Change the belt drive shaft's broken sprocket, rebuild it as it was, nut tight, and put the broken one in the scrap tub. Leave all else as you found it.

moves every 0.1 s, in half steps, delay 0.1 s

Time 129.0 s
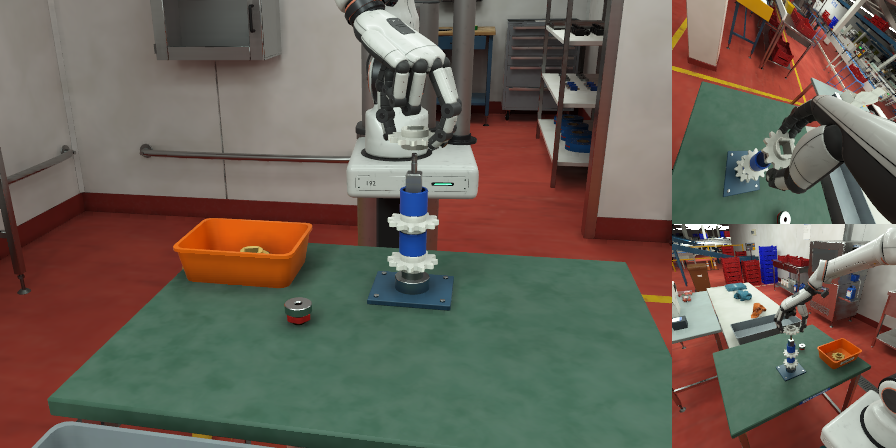C521 R530559510500600500574500433073t521520677i533613678m509614678r486561579l469560572e529466623

R501540502
R501534502
R499522503
R499516503
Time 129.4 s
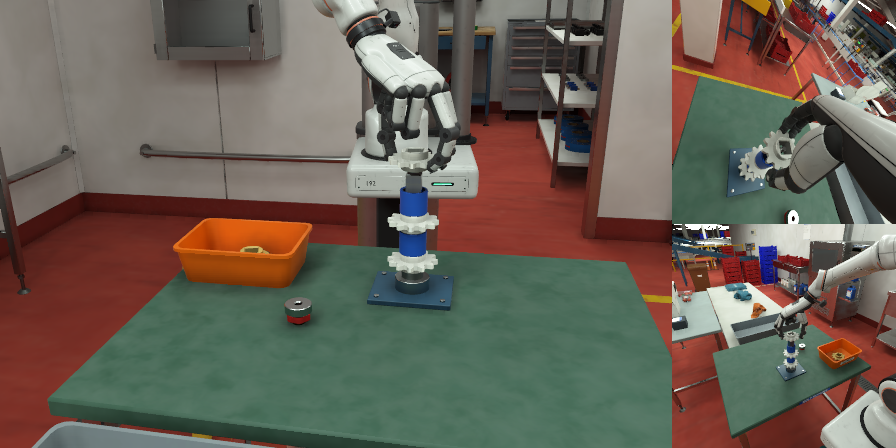C521 R530567510500600501573500431073t521520677i533613678m509614678r486561579l469560572e529466621

R499514503
hold
hold
hold
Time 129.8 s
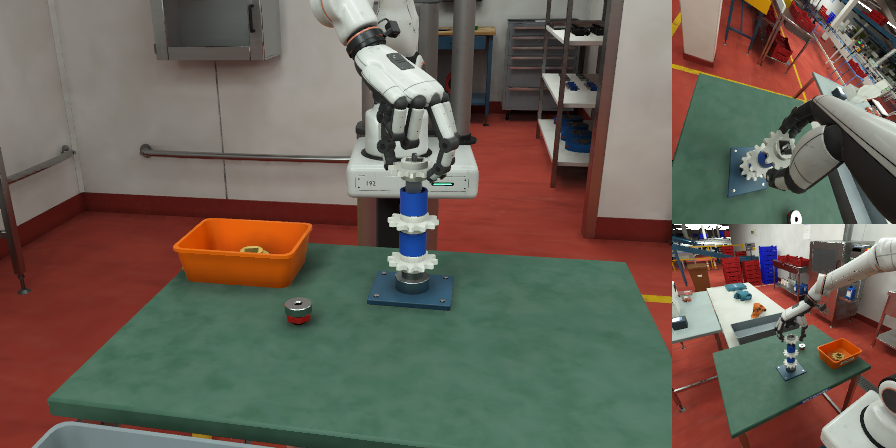C521 R530571511500600500573500431073t521520677i533613678m509614678r486561579l469560572e528466620

R499512503
R499524503t501526496i500486499m499488498
R501524502
R501516502t500519497i500490499m500491498
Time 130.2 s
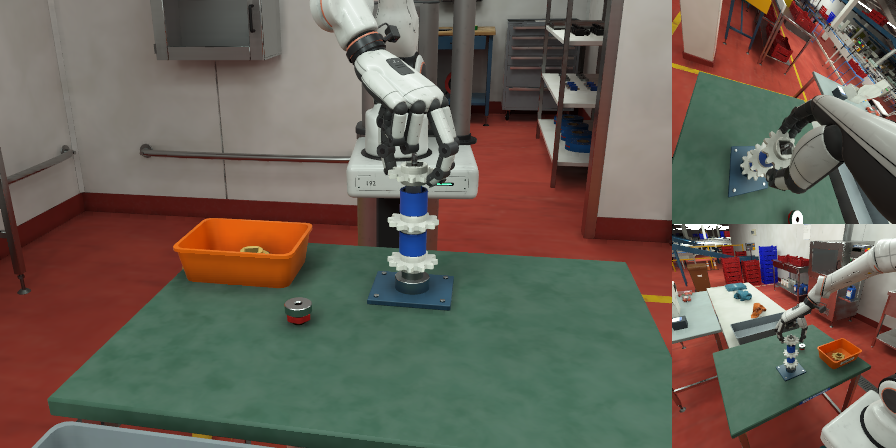C521 R530574511500600500573500431073t521520677i533613678m509614678r486561579l469560572e528466619

R501508502t500507500i500496500m500497500
Rt501500500i500501500m500501500
R499502503t501499500i500502500
Rt501499500i499502500m500502500
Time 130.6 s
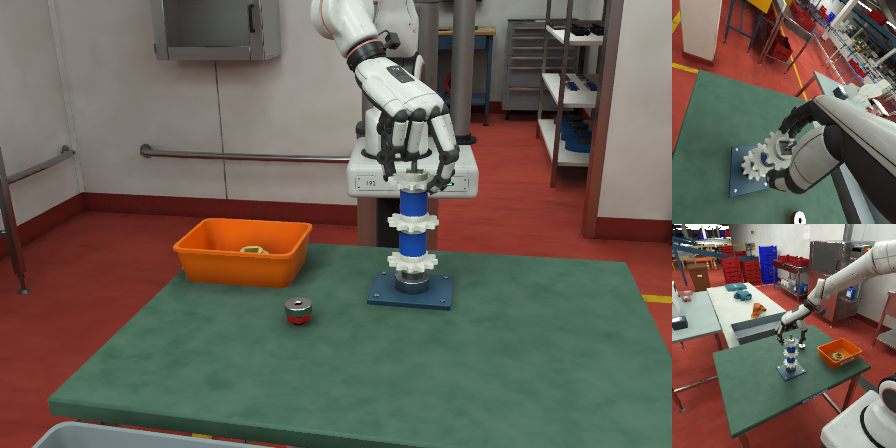C521 R530576510500600500573500431075t520518677i534614678m509615678r486561579l469560572e528467618

Rt500498500i500502500m500502500
Rt500494500i500506500m500506500r500499502l500499502
Rt500492500i500508500m500508500r500500505l500500504
Rt500494500i500506500m500505500r500497508l500498505
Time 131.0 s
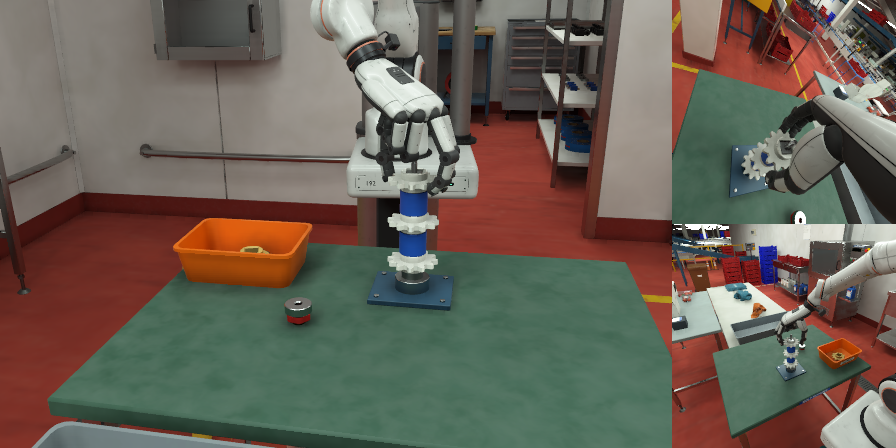C521 R530577511500600500573500431081t521515677i533617678m509618678r486561580l469560573e528467618

Rr500499504l501497508
Rr500496506l502496505
Rr500497505l501499503
Rr500498505l501500503
